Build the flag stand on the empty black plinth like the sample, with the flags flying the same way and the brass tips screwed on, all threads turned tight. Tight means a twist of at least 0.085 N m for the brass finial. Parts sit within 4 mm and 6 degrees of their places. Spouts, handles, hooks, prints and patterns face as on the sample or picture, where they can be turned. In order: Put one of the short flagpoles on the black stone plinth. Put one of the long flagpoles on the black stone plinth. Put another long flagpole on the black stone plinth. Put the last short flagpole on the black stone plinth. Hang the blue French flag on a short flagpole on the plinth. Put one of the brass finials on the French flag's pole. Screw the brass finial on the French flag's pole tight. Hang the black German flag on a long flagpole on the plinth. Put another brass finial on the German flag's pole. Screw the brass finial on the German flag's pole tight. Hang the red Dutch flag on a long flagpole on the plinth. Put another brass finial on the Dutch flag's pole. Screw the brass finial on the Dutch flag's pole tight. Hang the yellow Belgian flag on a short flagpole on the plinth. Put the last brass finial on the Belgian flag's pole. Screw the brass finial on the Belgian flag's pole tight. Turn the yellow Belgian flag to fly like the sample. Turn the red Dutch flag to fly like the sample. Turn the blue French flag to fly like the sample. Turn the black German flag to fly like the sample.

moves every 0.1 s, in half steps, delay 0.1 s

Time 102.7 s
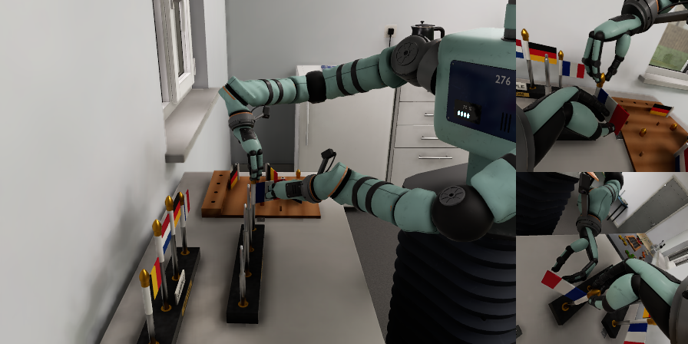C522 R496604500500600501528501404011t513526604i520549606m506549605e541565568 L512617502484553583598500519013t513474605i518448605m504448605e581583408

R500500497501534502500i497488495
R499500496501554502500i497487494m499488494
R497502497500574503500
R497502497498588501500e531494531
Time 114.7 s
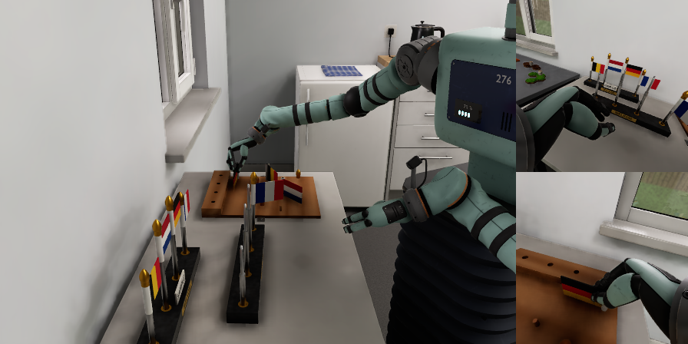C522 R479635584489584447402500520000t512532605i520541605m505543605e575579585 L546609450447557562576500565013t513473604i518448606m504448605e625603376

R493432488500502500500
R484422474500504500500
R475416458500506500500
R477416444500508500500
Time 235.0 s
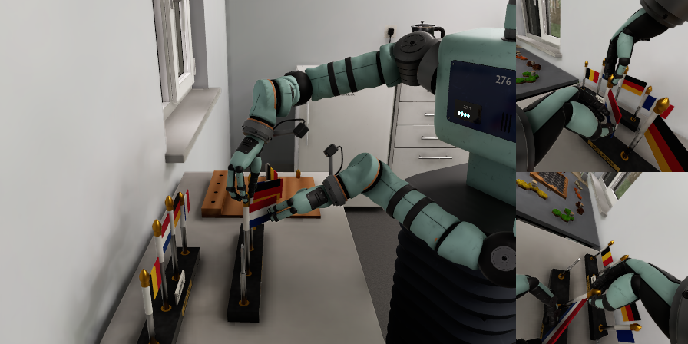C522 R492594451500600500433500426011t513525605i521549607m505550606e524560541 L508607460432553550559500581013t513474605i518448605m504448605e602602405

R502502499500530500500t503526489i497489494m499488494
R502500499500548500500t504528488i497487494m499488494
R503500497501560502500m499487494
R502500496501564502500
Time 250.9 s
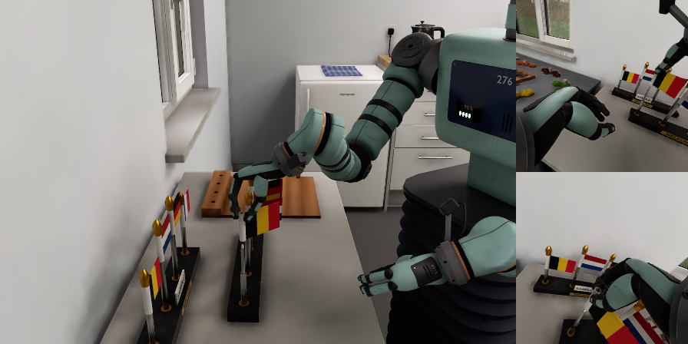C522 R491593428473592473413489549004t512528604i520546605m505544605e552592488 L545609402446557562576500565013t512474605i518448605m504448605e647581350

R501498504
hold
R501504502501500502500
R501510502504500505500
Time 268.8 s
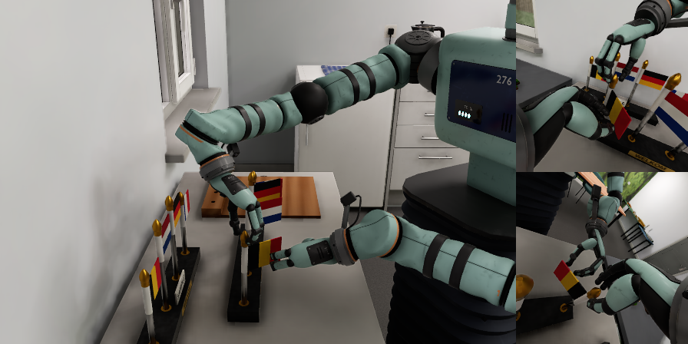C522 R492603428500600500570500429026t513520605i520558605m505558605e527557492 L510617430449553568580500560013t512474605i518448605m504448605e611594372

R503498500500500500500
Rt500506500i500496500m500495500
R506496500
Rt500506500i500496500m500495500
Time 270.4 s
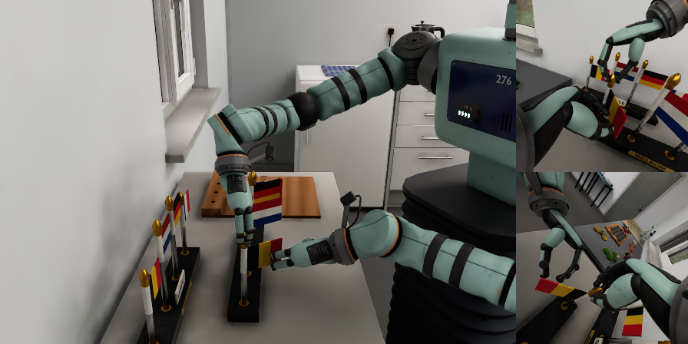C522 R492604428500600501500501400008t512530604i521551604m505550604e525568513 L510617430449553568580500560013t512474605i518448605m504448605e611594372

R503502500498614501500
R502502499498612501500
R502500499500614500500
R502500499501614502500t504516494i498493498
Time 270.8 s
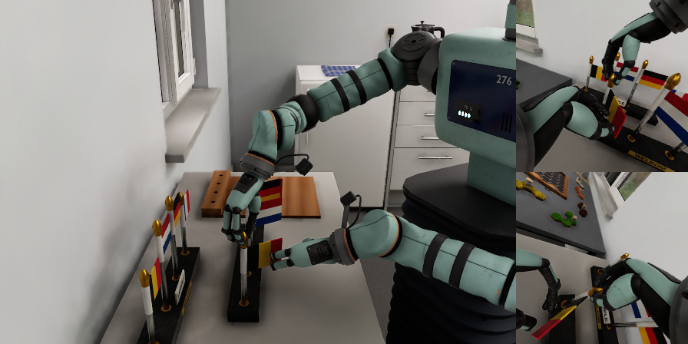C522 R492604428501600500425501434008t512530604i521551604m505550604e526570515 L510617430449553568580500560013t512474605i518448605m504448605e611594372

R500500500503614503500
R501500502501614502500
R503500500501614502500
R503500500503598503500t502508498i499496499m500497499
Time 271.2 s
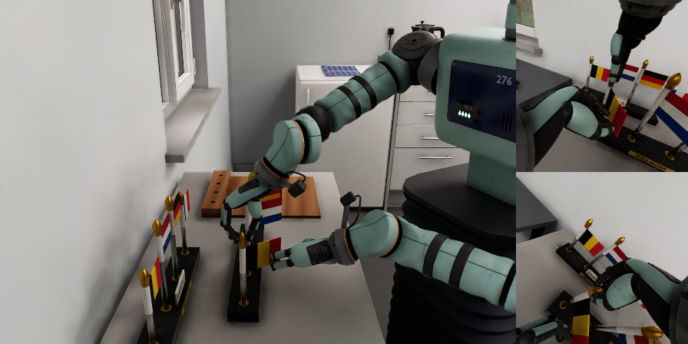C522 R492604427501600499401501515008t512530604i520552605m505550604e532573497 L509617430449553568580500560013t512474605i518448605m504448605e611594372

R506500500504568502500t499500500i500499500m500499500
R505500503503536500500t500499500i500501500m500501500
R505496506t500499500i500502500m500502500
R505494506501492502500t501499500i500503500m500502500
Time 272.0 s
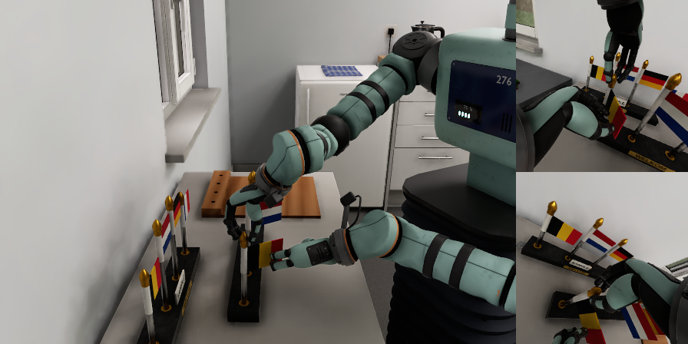C522 R493603427500600500411500546018t512525604i520557605m505555605e538574486 L509617430449553568580500560013t512474605i518448605m504448605e611594372

R501496504499400498500m501502500
R501496504500400497500
R501498502500400497500
R500496500499400498500
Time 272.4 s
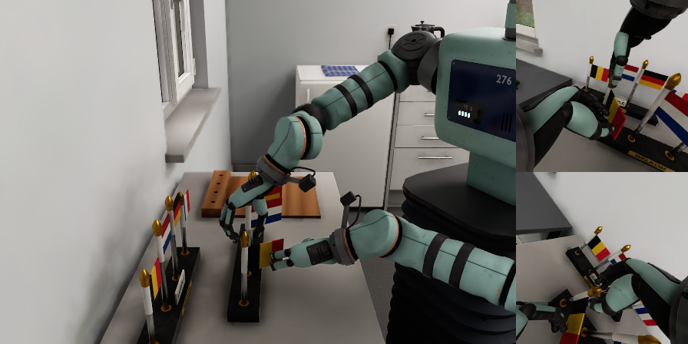C522 R493604428500600501403500475025t512520604i520559605m505558605e528572507 L509617430449553568580500560013t512474605i518448605m504448605e611594372

R500496503497400500500
R500496503497400500500
R498494501499402498500
R498494501499402498500
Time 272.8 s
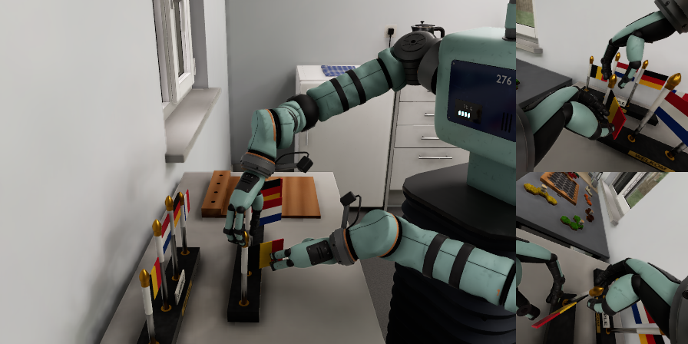C522 R493604428500600501447501415026t512520604i520559605m506559605e525569518 L509617430449553568580500560013t512474605i518448605m504448605e611594372

R499494498499400498500
R499494498499400498500
R500496500500402500500
R503496500498410501500
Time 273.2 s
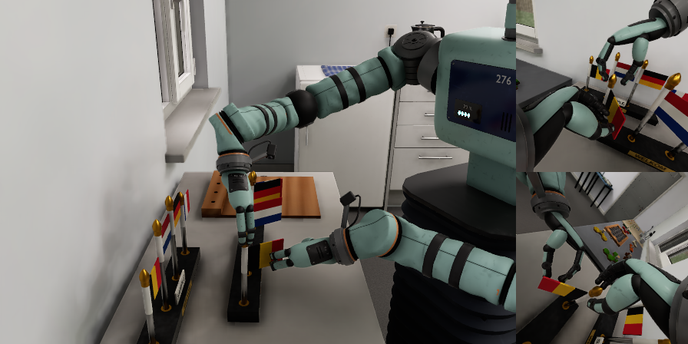C522 R492603428500600501520501402026t512520604i520559605m506559605e524565511 L509617430449553568580500560013t512474605i518448605m504448605e611594372

R503494497498426501500
R504496499500450500500
hold
R505496503501496502500
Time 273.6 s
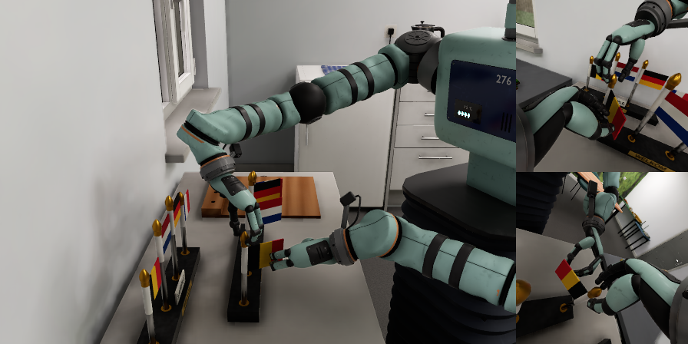C522 R492603428500600499569499427026t512520604i520559605m506559605e527557493 L509617430449553568580500560013t512474605i518448605m504448605e611594372

hold
hold
hold
hold
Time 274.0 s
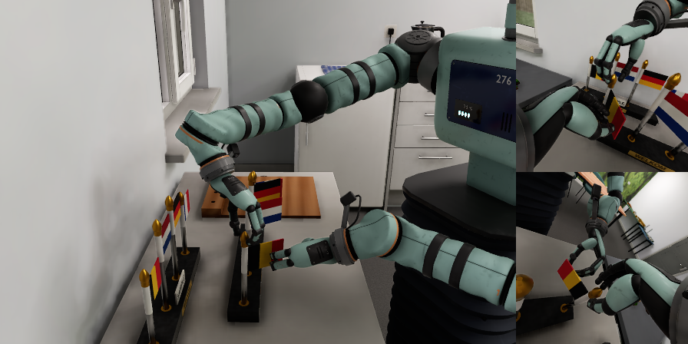C522 R492603428500600500570500429026t512520604i520559605m506559605e527557492 L509617430449553568580500560013t512474605i518448605m504448605e611594372

R504496505
hold
hold
hold
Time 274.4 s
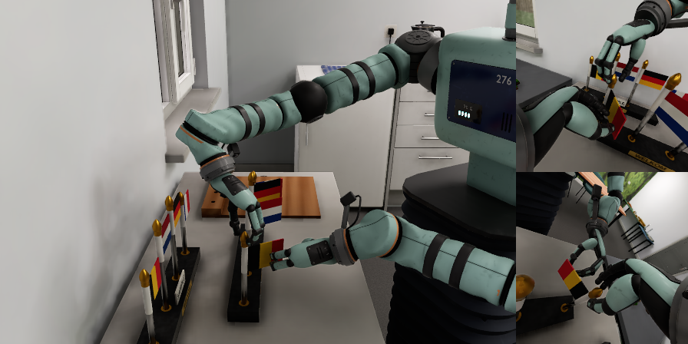C522 R492603428500600500570500429026t512520604i520559605m506559605e527557493 L509617430449553568580500560013t512474605i518448605m504448605e611594372

R504496499t500505500i500496500m500495500
R505496496i500490500m500490500
Rt500505500m500495500
R504496502500502500500t500504500i500496500m500495500
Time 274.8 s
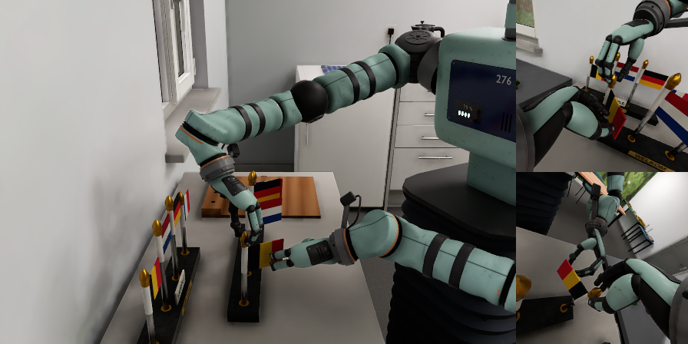C522 R492603428500600500570500429016t512524604i520553605m506552605e527557492 L509617430449553568580500560013t512474605i518448605m504448605e611594372

Rt500504500i500498500
R504498502500502500500t501502499m500499499
R504500502500508500500t501507498i499496499m499497499
R504500502500516500500t501511496i498494498m499495498
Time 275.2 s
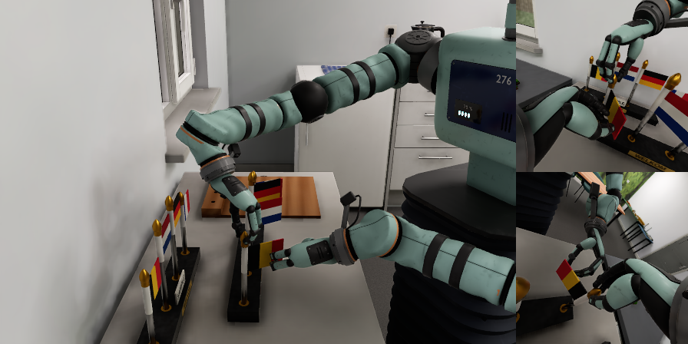C522 R493603427500600500569500427012t513526604i520550605m506551605e527557492 L509617430449553568580500560013t512474605i518448605m504448605e611594372

R503500503500534500500t501511496
R500500503500556500500t502512496i499494498m500495498
R498502501500582500500t502513495i499493497m500494497
R498502501500600500500t502514495i499492497
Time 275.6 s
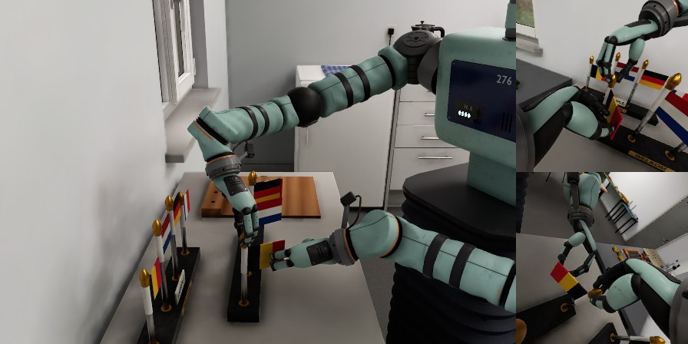C522 R492604427500600501548501412009t512528604i520550605m505550605e525562502 L509617430449553568580500560013t512474605i518448605m504448605e611594372

R501500502498608501500
R503500500498608501500i499493498e500512547
R503502500498608501500
R503502500498610501500
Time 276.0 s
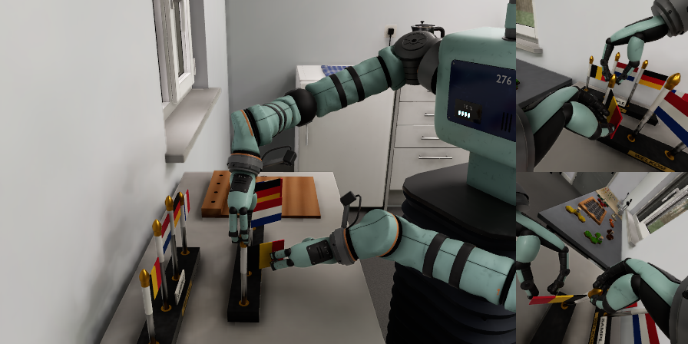C522 R492604428500600501462501408009t512528603i520549605m505549604e524566517 L510617431449553568580500560013t512474605i518448605m504448605e611594372

R502500499498610501500
R500500500500610500500
R500500500501610502500
R502500499501610502500
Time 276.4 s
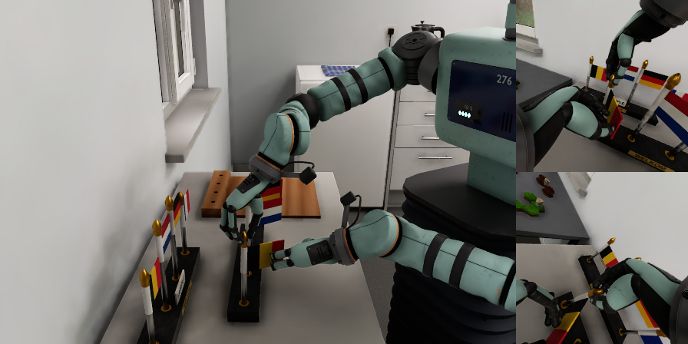C522 R492604428501600500406501466009t511528603i520548605m505549604e526568511 L509617430449553568580500560013t512474605i518448605m504448605e611594372

R503500500501610502500
R503500500501606502500t503511497i498495498m500496498
R504500502504582502500t501504499i499498499m500498499
R504500502504552502500t500499500i500501500m500501500
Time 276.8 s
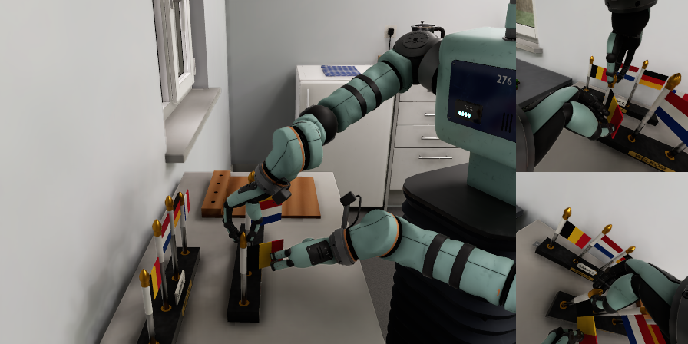C522 R492604427501600499410501543009t511527604i520549605m505550604e533570491 L509617430449553568580500560013t512474605i518448605m504448605e611594372

R504498505501524502500t500499500m500501500
R504494505500502500500t500499500i501502500m500502500
R507494505500482500500t500498500i500503500m500502500
R507494505501462502500t501495500i500508500m500506500
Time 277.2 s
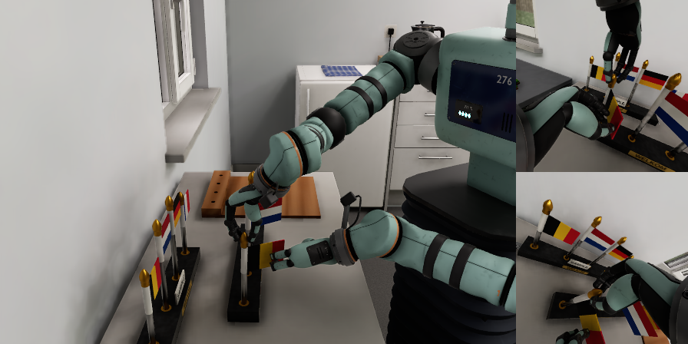C522 R492604427500600500416500554013t511525604i521551605m505552604e536570485 L509617430449553568580500560013t512474605i518448605m504448605e611594372

R505494503500430500500t501495500
R503496503500402497500m500505501e455490593
R504498505502390499500t501499501
R501496504500388500500
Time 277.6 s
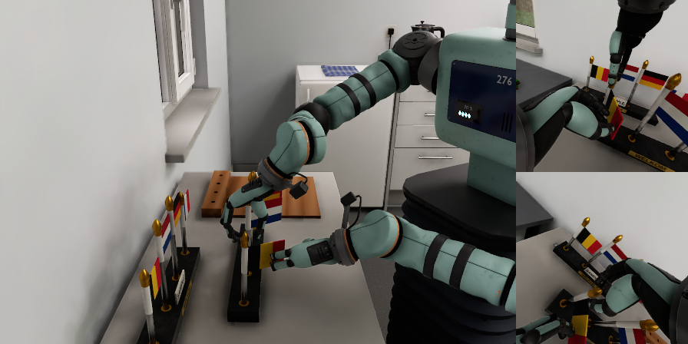C522 R493603427500600500400500509024t512521604i520557605m505557605e530570499 L510617430449553568580500560013t512474605i518448605m504448605e611594372

R500496503499386498500
R501496502499386498500
R501494502497388497500
R498496501497388497500
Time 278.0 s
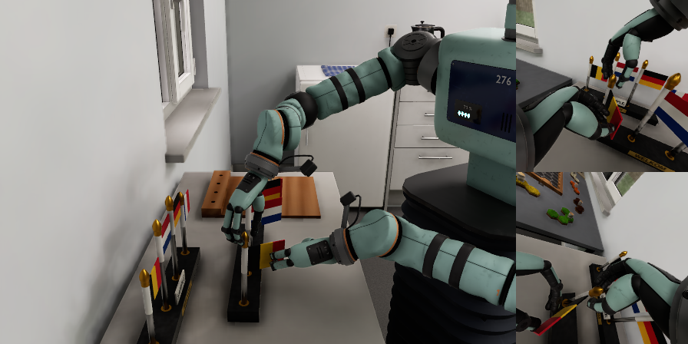C522 R493604428500600502436501423025t512521605i520558605m505558605e525568516 L509617430449553568580500560013t512474605i518448605m504448605e611594372

R498496501497388500500
R497494500497390500500
R499494498499390498500
R502496499499392498500
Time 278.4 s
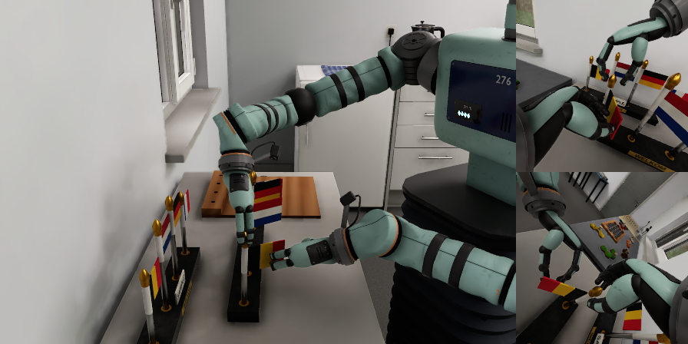C522 R492604428500600501515501401025t512521605i520558605m505558605e524565515 L509617431449553568580500560013t512474605i518448605m504448605e611594372

R503496497499410498500
R504494499500432500500
R506494500501462502500t500499500
hold
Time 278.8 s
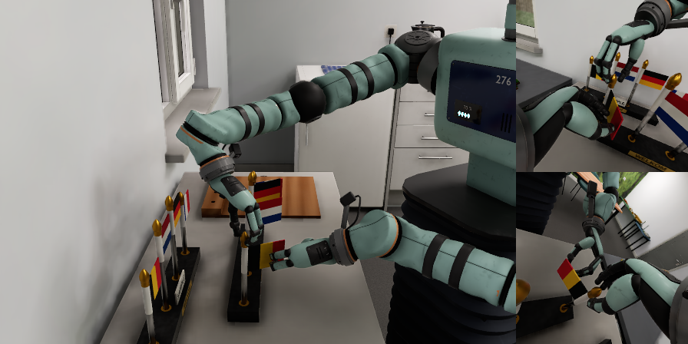C522 R492603428501600500569499428025t512521605i520558605m505558605e526557494 L509617430449553568580500560013t512474605i518448605m504448605e611594372

hold
hold
hold
hold
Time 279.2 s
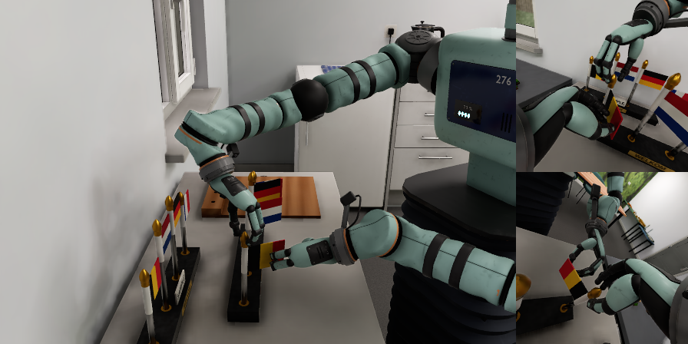C522 R492603428500600500571500429026t512520605i520558605m505558605e527556491 L509617430449553568580500560013t512474605i518448605m504448605e611594372

R504498502t500506500i500496501m500495500
R504498502498502501500i500491501
Rt500506500i500495500m500495500
Rt500506500i499495500m500495500
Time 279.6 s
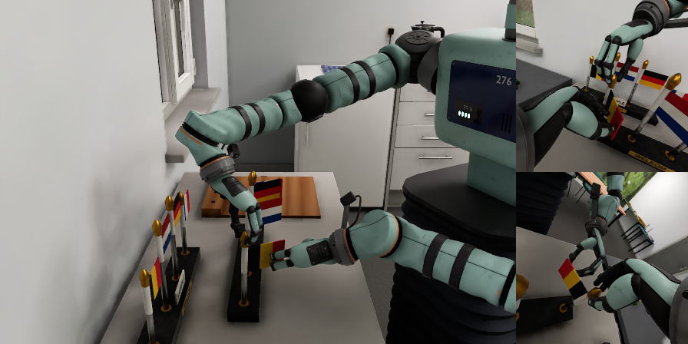C522 R492604427500600500570500428016t512525605i521553606m505554605e527556492 L509617430449553568580500560013t512474605i518448605m504448605e611594372

R505496503500502500500t501503499i499497499m500498499
R504498502500504500500t501508497i499494498m500497498
R504500502500508500500t501512496i499493498m500496498
R504500502500514500500
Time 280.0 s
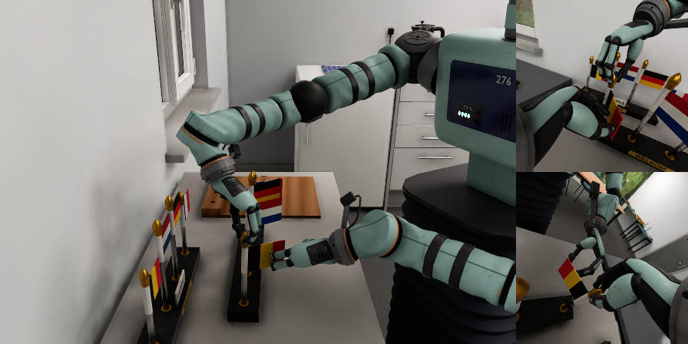C522 R493604427500600500568500427010t512528604i520550605m505551604e527557493 L509617430449553568580500560013t512474605i518448605m504448605e611594372

R503500503500534500500i499493498m500496499
R500500503500558500500t502512496i498492497m500495498
R498502501498582501500t503514495i498492497m499494497
R498502501498600501500t504516494i498491497m499493497
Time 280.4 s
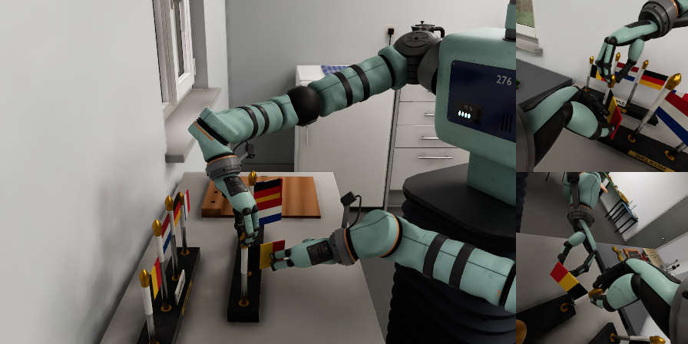C522 R492604427500600501547501412009t511528604i520549605m506551605e525562503 L510617430449553568580500560013t512474605i518448605m504448605e611594372

R500500503499608498500
R503502500499608498500
R503502500498608501500
R503502500498610501500e505510491
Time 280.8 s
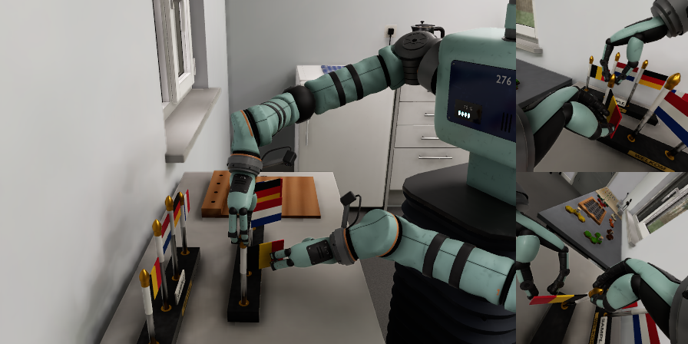C522 R492604428500600501462501408008t511529604i520549605m505550604e523564518 L510617430449553568580500560013t512474605i518448605m504448605e611594372

R502502499498610501500
R502502499500610500500
R501502502501610502500
R501500502501612502500
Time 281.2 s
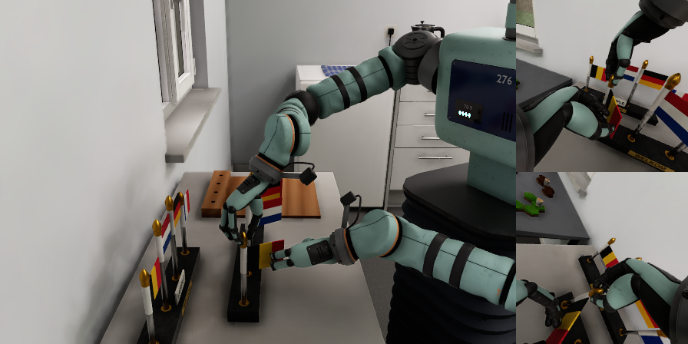C522 R492604427501600499406501466008t511529604i520549605m505550604e525566512 L510617430449553568580500560013t512474605i518448605m504448605e611594372

R502500499501610502500
R503500500501604502500t503512496i499493497m500495498
R504500502501582502500t501504499i500498499m500498499
R504500502503552500500t500499500i500501500m500501500
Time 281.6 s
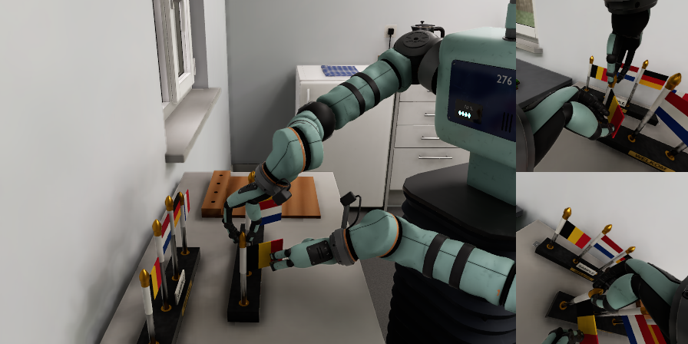C522 R492604427500600499410501543009t511528604i520549605m505551604e531568492 L509617430449553568580500560013t512474605i518448605m504448605e611594372

R504496502503524500500t500499500i500502500
R505494503501502502500t500499500i499502500m500502500
R507494505500482500500t501498500i500503500m500502500e488500520
R507494505500462500500t501494500i500507500m500506500e478502539
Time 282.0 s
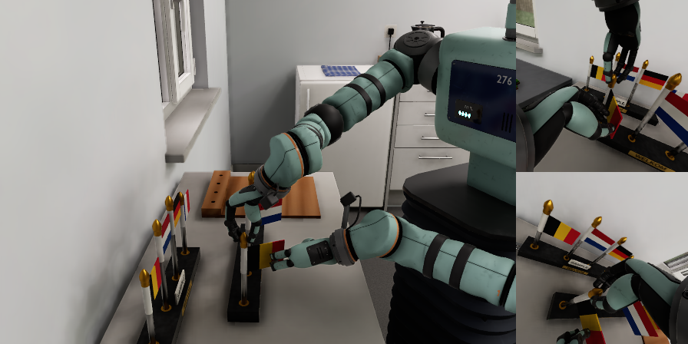C522 R492604427500600500417500556013t511526604i520551605m505552604e535568485 L509617430449553568580500560013t512474605i518448605m504448605e611594372

R505496503500430500500i500507500m500506500e470502567
R504496505500402500500t501496500m500504500
R502496506500390500500m500501501
R501498504500388500500
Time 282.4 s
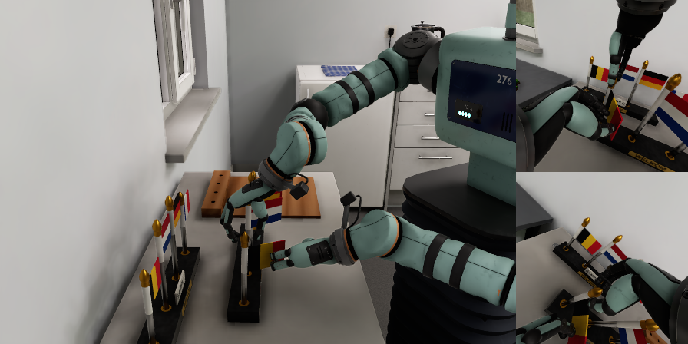C522 R493604428500600500400500499025t512521604i520559605m505558604e529568499 L510617430449553568580500560013t512474605i518448605m504448605e611594372

R500496503499388498500
R500496500499388498500
R500496500499388498500
R498494501499388498500
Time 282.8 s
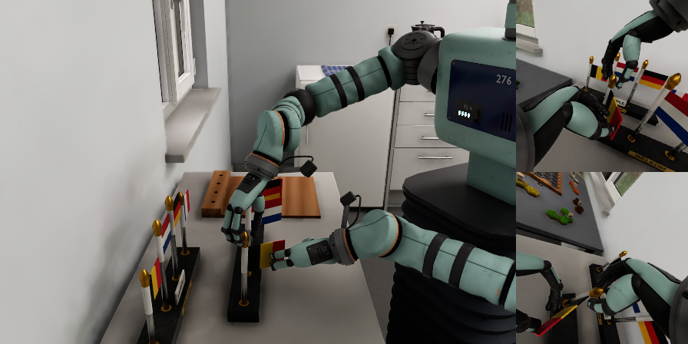C522 R493604428500600501436501423025t512521604i520559605m505558605e524566517 L509617430449553568580500560013t512474605i518448605m504448605e611594372

R498494501499388498500
R497494500497388500500
R499496498497388500500m501501500
R502496499500392500500
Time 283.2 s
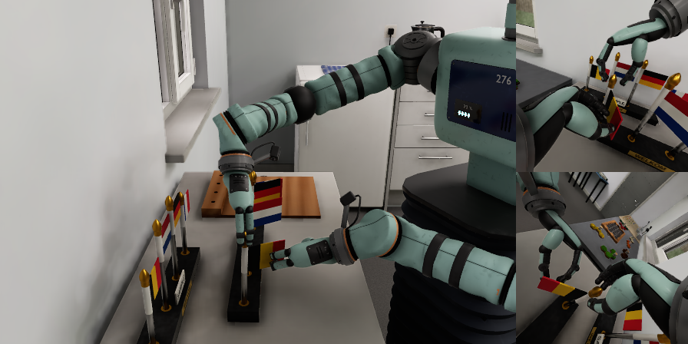C522 R492604428500600501515501401025t512521604i520559605m505558605e524564515 L509617431449553568580500560013t512474605i518448605m504448605e611594372

R504494499500410500500
R506494498500434500500
R506496500500464500500
hold
